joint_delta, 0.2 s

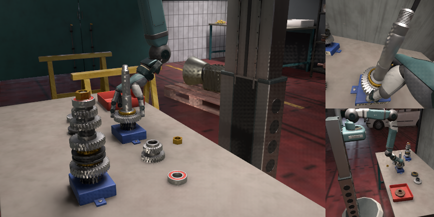R joints 4 87 104 -55 37, 516 -2 861, 23 35 -91, 84 -55 0, 57, tips 14 -2 124, 14 95 126, 6 45 63. Torso joints 936. Base. Camera 983 873 1201, -54 -78 -31, -82 58 -2

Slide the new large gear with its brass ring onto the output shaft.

R500510491499500485t504544495i503458497m500500500 B500500500
